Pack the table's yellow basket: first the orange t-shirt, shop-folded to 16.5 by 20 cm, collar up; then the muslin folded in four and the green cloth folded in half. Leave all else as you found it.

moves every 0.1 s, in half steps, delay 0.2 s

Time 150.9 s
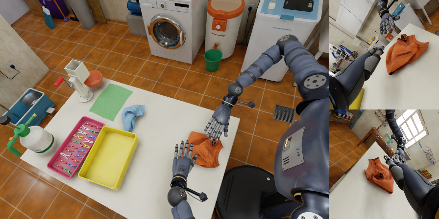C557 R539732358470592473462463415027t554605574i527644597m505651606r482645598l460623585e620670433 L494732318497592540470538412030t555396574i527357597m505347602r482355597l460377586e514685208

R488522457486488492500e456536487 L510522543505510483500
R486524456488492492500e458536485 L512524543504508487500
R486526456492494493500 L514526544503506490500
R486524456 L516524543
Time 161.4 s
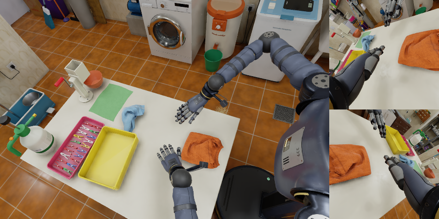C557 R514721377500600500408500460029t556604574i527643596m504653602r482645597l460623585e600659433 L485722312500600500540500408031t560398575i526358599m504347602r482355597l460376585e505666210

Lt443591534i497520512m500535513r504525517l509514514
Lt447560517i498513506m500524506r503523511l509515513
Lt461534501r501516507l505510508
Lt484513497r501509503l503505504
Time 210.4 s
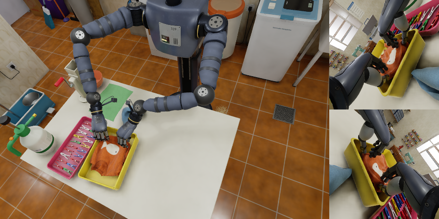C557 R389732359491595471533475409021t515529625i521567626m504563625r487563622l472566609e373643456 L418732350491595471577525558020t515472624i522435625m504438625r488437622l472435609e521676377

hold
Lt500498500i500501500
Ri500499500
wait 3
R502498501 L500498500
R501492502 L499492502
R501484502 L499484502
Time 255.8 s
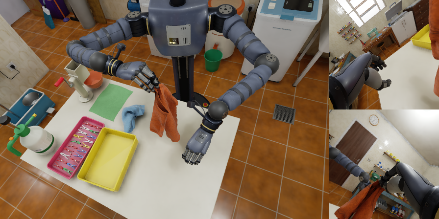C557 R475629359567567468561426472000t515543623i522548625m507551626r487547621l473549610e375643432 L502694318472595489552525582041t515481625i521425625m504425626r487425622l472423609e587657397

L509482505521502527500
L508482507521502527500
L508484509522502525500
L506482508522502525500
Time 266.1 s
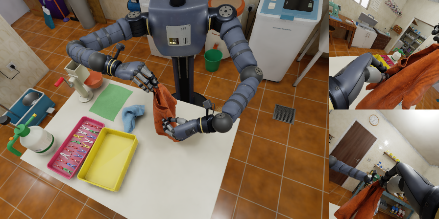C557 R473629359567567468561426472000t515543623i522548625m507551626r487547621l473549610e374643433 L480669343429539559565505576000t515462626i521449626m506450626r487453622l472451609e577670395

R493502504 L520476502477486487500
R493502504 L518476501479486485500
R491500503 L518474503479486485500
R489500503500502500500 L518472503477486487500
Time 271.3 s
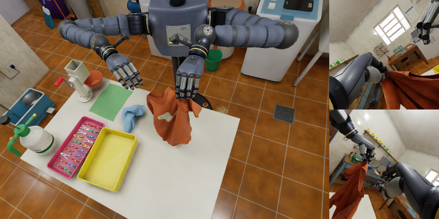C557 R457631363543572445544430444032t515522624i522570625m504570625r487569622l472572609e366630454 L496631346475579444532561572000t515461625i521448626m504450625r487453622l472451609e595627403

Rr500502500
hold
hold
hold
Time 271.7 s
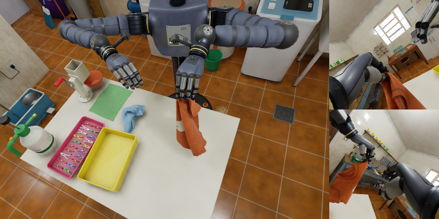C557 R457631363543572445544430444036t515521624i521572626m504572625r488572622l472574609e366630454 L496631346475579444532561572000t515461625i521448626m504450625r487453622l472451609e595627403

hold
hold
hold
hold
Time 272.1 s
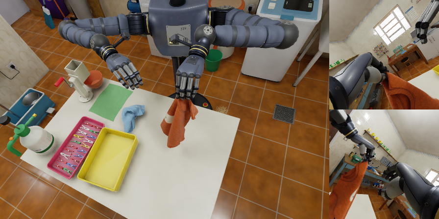C557 R457631363543572445544430444036t515521624i521572626m504572625r487572622l472574609e366630454 L496631346475579444532561572000t515461625i521448626m504450625r487453622l472451609e595627403

R498500501
R490500505
R482500511
R470502516501500498500
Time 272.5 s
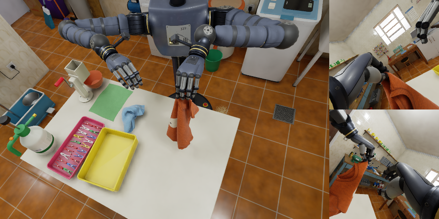C557 R456631364543572445544430444036t515521624i521572626m504572625r487572622l472574609e365631455 L496631346475579444532561572000t515461625i521448626m504450625r487453622l472451609e595627403

R465508519504502493500
R473520515511504485500
R485528508515506477500
R491532502516508474500
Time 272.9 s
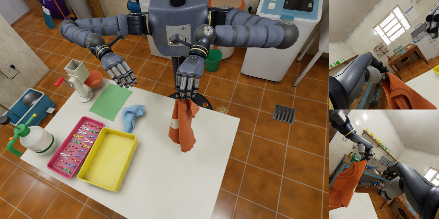C557 R450633367547571447539430440036t515521624i521572626m504572625r487572622l472574609e363635461 L496631347475579444532561572000t515461625i521448626m504450625r487453622l472451609e595627403

R494532500516510474500
R495532503518508474500
R495530503516508474500
R495532503516508474500
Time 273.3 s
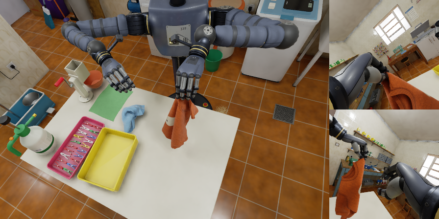C557 R449640368557567453522432430036t515521624i521572626m504572625r487572622l472574609e361639464 L496631346475579444532561572000t515461625i521448626m504450625r487453622l472451609e595627403

R496534501516508474500
R496534499517510472500
R498534501517510472500
R499534502518508474500
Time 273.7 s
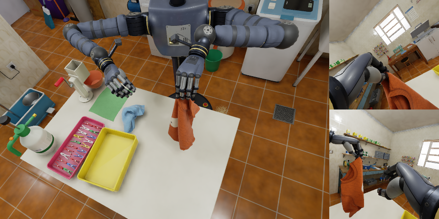C557 R448647368567560456503439421036t515521624i521572626m504572625r487572622l472574609e360644466 L496631346475579444532561572000t515461625i521448626m504450625r487453622l472451609e595627403

R498534499518508474500
R501538498517508472500
R502540499517508472500
R505540497516508474500
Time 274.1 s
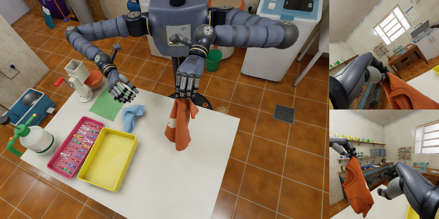C557 R448654368576551459487450414036t515521624i521572626m504572625r487572622l472574609e360648467 L496631346475579444532561572000t515461625i521448626m504450625r487453622l472451609e595627403

R510540495516510474500e502516488
R512542493517510472500e505522485
R515540492517508472500
R517544491519508472500
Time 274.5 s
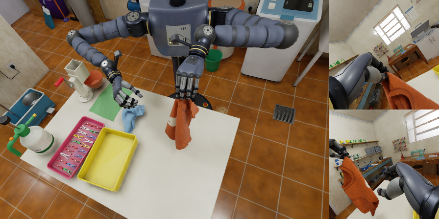C557 R450663367582540459473465410036t515521624i521572626m504572625r487572622l472574609e361653464 L496631346475579444532561572000t515461625i521448626m504450625r487453622l472451609e595627403

R520544489516508474500
R522546490516510474500
R522546490516510474500
R522542490515508477500
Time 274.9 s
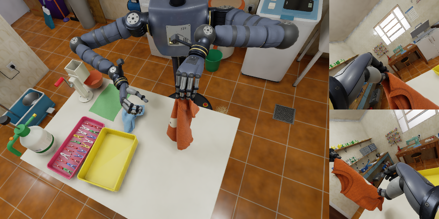C557 R454672365587528458462483409036t515521624i521572626m504572625r487572622l472574609e363661459 L496631346475579444532561572000t515461625i521448626m504450625r487453622l472451609e595627403

R519534491512506481500e515548484
R514526494508504486500e513544491
R509518497507504490500e509532497
R505506497
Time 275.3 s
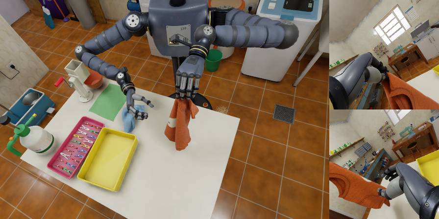C557 R459679363588519456456498410036t515521624i521572626m504572625r487572622l472574609e366671456 L496631346475579444532561572000t515461625i521448626m504450625r487453622l472451609e595627403

hold
R500500500
hold
hold
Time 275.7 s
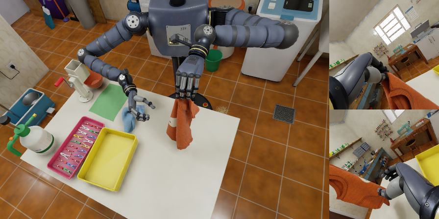C557 R459680362588517456455500411036t515521624i521572626m504572625r487572622l472574609e367673455 L496631346475579444532561572000t515461625i521448626m504450625r487453622l472451609e595627403

hold
hold
hold
hold
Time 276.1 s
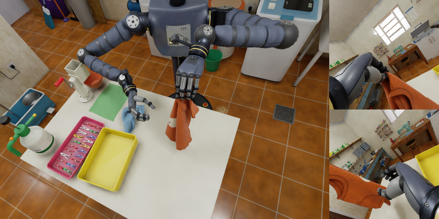C557 R459680362588518456455500411036t515521624i521572626m504572625r487572622l472574609e366673455 L496631346475579444532561572000t515461625i521448626m504450625r487453622l472451609e595627403

hold
hold
hold
hold
hold
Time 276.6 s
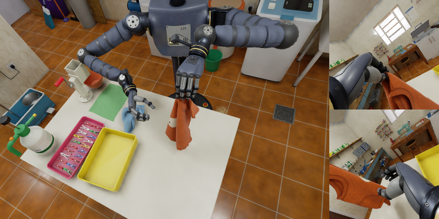C557 R459680362588518456455500411036t515521624i521572626m504572625r487572622l472574609e366673455 L496631346475579444532561572000t515461625i521448626m504450625r487453622l472451609e595627403

hold
hold
R499500504 L500500500499496502500
R500498506500502500500 L498500499499490502500
R501498511500506500500e503512505 L496500499500486500500
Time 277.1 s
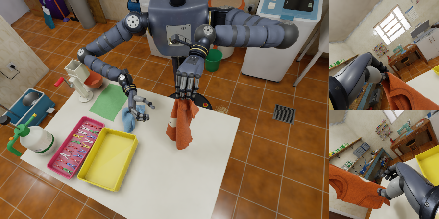C557 R459680363588518456455500411036t515521624i521572626m504572625r487572622l472574609e366673456 L496631346476579443531562572000t515461625i521448626m504450625r487453622l472451609e594627403

R502496513502508501500e505516504 L495498496501482498500
R504496516502510501500e505518504 L495498496500476500500
R504496516501510502500e506516502 L493500496500474500500
R506498516501510502500 L494500494500472500500
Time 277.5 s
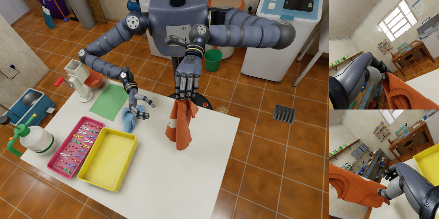C557 R459680365585518451450501413036t515521624i521572626m504572625r487573622l472574609e367675457 L496631345483579441521561576000t515461625i521448626m504450625r487453622l472451609e589624401

R506498516502510501500 L494498494500472500500e453476490
R504498514500510500500 L494500494500472500500
R503498511499510502500 L493498496498472499500
R503498509501510502500 L493500496498472499500
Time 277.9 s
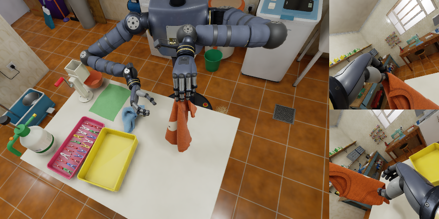C557 R460679368581520445444501417036t515521624i521572626m504572625r487572622l472574609e368678456 L495631344496579439505561579000t515461625i521448626m504450625r487453622l472451609e579620398

R504498507502510501500 L494500494500472500500
R505498506502512501500 L494500494501472498500
R503500503501512502500 L494500494501474498500
R506500502501510502500 L494500494500474500500
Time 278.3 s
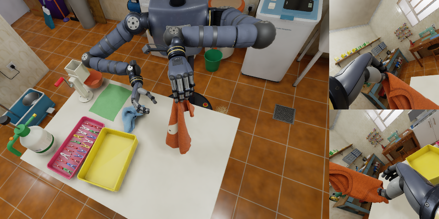C557 R461679369576521439437501422036t515521624i521572626m504572625r487573622l472574609e370681454 L494631343509579439489562578000t514461625i521448626m504450625r487453622l472451609e567618396

R508500500502510501500 L494498494500472500500e449484501
R511500499502510501500 L493498496500472500500e448476507
R511502499501510502500 L493500496500472500500e448472512
R513502498501512502500 L494500494500472500500e448472513
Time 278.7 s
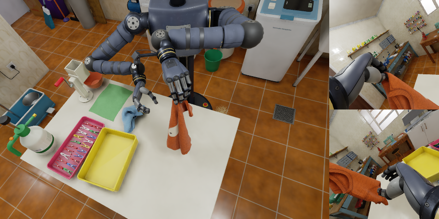C557 R462679369571523433431501427036t515521624i521572626m504572625r487572622l472574609e374685450 L493631342521579442473562574000t514461625i521448626m504450625r487453622l472451609e556614397

R516500496499512502500 L494498494500472500500e447474515
R518502495499510502500 L495498494500472500500e447480515
R518504495502510501500 L495500494500474500500
R518502497502510501500 L494500494500476500500e450494512
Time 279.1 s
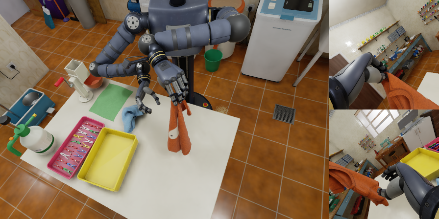C557 R465680368565524428425500433036t515521624i521572626m504572625r487572622l472574609e380690444 L492631340533579448458561567000t514461625i521448626m504450625r487453622l472451609e545609400

R516502496502508501500 L495500494500480500500e454488515
R513502498501506502500 L497498497500484500500e464486516
R509500498499504502500 L498498499500488500500
R504500499500502500500
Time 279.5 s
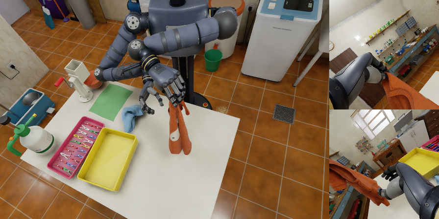C557 R468680367560526424422500438036t515521624i521572626m504572625r487572622l472574609e386694438 L491631339540579454448561560000t514461625i521448626m504450625r487453622l472451609e536607403

L500500500
hold
hold
hold
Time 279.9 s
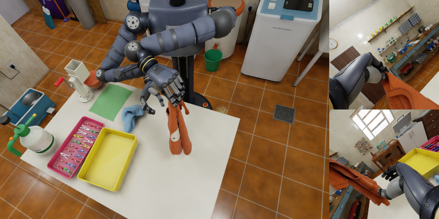C557 R468680367559526424421500439036t515521624i521572626m504572625r487572622l472574609e387695438 L491631339541579455447561558000t514461625i521448626m504450625r487453622l472451609e534607403

hold
hold
hold
hold
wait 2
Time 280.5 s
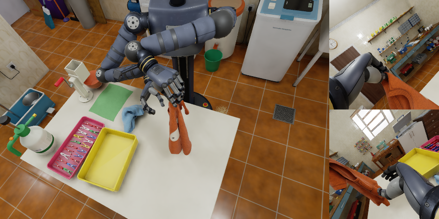C557 R468680367559526424421500439036t515521624i521572626m504572625r487572622l472574609e387695438 L491631339541579455447561559000t514461625i521448626m504450625r487453622l472451609e534607403

hold
hold
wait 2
R504500499500502500500
R511500497498504499500
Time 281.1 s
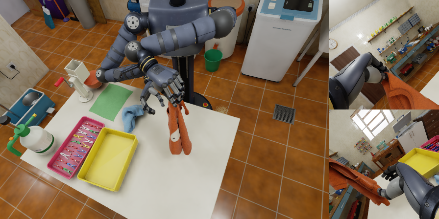C557 R468680367559526424421500439036t515521624i521572626m504572625r487572622l472574609e387695438 L491631339541579455447561559000t514461625i521448626m504450625r487453622l472451609e534607403

R518500495498504499500
R521500492498506499500
R526500489498508499500
R531502488498508499500
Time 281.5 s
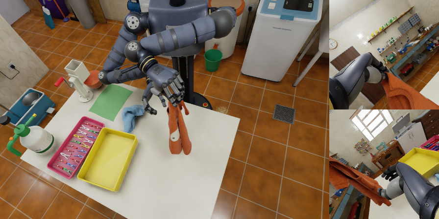C557 R471680366557525421419500441036t515521624i521572626m504572625r487573622l472574609e392697435 L491631339541579455447561559000t514461625i521448626m504450625r487453622l472451609e534607403

R531502486498508499500
R529502486499510498500
R529502486499508498500e550522486
R528504483498508499500e552528495
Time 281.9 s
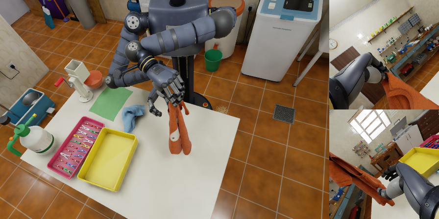C557 R478681363552523418415500447036t515521624i521572626m504572625r487572622l472574609e403701429 L491631339541579455447561559000t514461625i521448626m504450625r487453622l472451609e534607403

R523506480498508499500e544522494
R518506476498506499500
R514506473498504499500
R511506472498504499500
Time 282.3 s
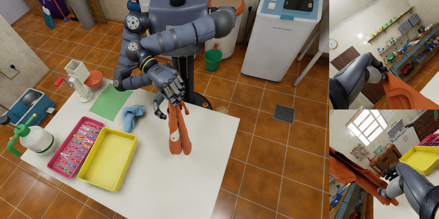C557 R482682358547522415413500451036t515521624i521572626m504572625r487572622l472574609e412706428 L491631339541579455447561559000t514461625i521448626m504450625r487453622l472451609e534607403

R506504475
R504504478500502500500
R503504482
R502502488
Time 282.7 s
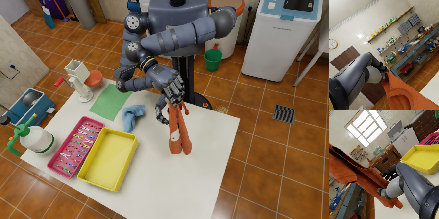C557 R484683352546521414412500453036t515521624i521572626m504572625r487572622l472574609e415706426 L491631339541579455447561559000t514461625i521448626m504450625r487453622l472451609e534607403

R500502494
hold
hold
hold
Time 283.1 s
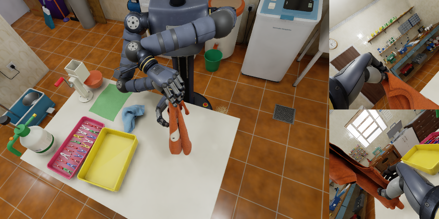C557 R484684351545521413412500453036t515521624i521572626m504572625r487572622l472574609e416706426 L491631339541579455447561559000t514461625i521448626m504450625r487453622l472451609e534607403

Rt500505500i500495500m500495500r500495500l500494500
hold
Ri500494500m500495500r500495500
Rt500504500i500494500m500495500r500495500l500495500
Rt500504500i500494500m500495500r500495500l500495500
Ri500494500m500495500r500495500l500495500
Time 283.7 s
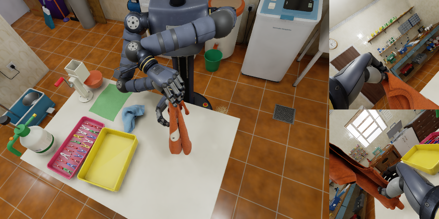C557 R484684351545521413412500453026t515526624i521566626m504567625r487567622l472569609e415706426 L491631339541579455447561559000t514461625i521448626m504450625r487453622l472451609e534607403

Rt500504500i500494500m500495500r500495500l500495500
Rt500504500i500494500m500495500r500495500l500496500
Rt500504500i500494500m500495500r500495500l501495500
Rt500504500i500494500m500495500r500494500l501495500
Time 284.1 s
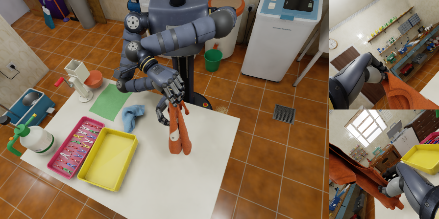C557 R484684351545521413412500453014t515530624i521559626m504561625r487561622l472562609e415706426 L491631339541579455447561559000t514461625i521448626m504450625r487453622l472451609e534607403

Rt500504500i500494499m500495500r500494500l500496500
Rt500504500i500493499m500495500r500494500l500496500
Rt500505500i500494499m500495500r500494500l500496500
Rt500505500m500495500r500494500l500495500
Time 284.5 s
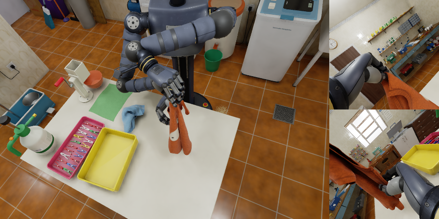C557 R484684351545521413412500453003t515535624i521552625m504555625r487554622l472557609e415706426 L491631339541579455447561559000t514461625i521448626m504450625r487453622l472451609e534607403

Rt500506500m500494500l500495500
Rt500504499m500499499l500496500
Rt502518494i499490496m501496498
Rt504531486i498483492m501492495
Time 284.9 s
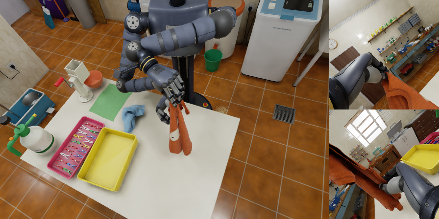C557 R484684351545521413412500453000t515536626i521550625m504549626r487547622l472551609e415706426 L491631339541579455447561559000t514461625i521448626m504450625r487453622l472451609e534607403

Rt505539480i497479489m501489494
Rm501490495
hold
hold
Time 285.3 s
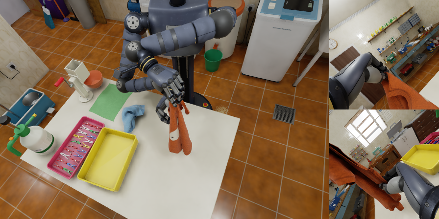C557 R484684351545521413412500453000t514538625i521549625m503549625r487547622l472549609e415706426 L491631339541579455447561559000t514461625i521448626m504450625r487453622l472451609e534607403

hold
hold
hold
hold
hold
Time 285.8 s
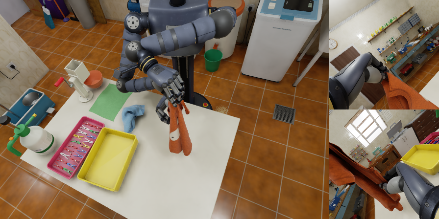C557 R484684351545521413412500453000t514538625i521550625m504549625r487547622l472549609e415706426 L491631339541579455447561559000t514461625i521448626m504450625r487453622l472451609e534607403

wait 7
R499498504501500502500 L503500503500504500500
R496496505503498505500 L505500504500510500500
R496494507504496507500 L511500503501516502500e541502489
R495492511505494512500e481484494 L515500505503520503500e552504487
